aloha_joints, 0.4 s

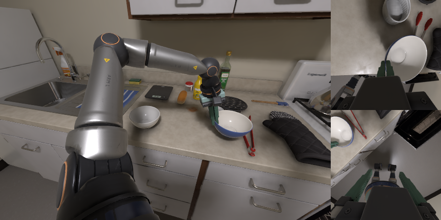R joints 147 -6 -123 51 -25 103 -133, 411 13 1221, 0 0 -100, 0 -100 0, 80. L joints -29 128 27 101 -58 59 -94, 477 320 1011, 26 -15 -95, 83 -47 30, 3. Torso joints 303. Camera 87 76 1343, 43 71 -55, 85 -52 0
[-0.515, 2.226, 0.468, 1.765, -1.013, 1.037, -1.649, 0.04, 2.561, -0.112, -2.155, 0.891, -0.429, 1.799, -2.318, 1.00, 0.303]

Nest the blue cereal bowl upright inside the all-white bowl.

[-0.428, 2.214, 0.484, 1.734, -0.972, 1.141, -1.677, 0.00, 2.562, -0.111, -2.155, 0.894, -0.429, 1.798, -2.317, 1.00, 0.303]
